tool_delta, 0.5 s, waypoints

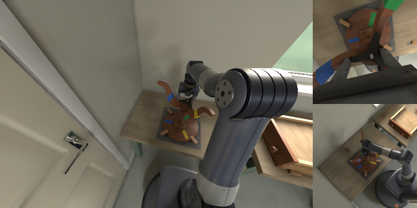R 186 482 473, -1 100 1, 97 1 -25, 77. Base. Camera 785, 0 74 67, 100 0 0

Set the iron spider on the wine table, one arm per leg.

R500500478500500501502 B500500500
